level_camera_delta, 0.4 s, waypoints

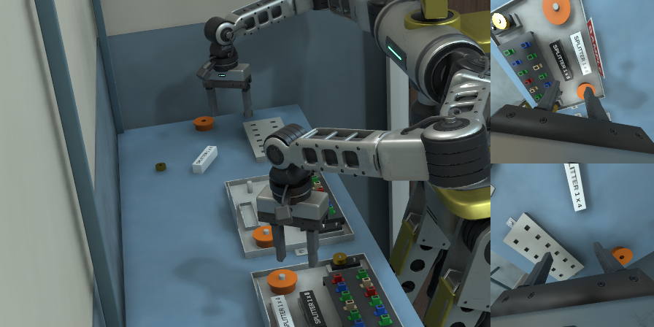R -113 807 1855, 2 100 0, -93 2 37, 78. L 12 785 1167, 0 100 0, -91 0 41, 47. Base. Camera 897, -4 46 89, 100 10 0

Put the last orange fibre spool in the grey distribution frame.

R433506592500441502500 L500500500
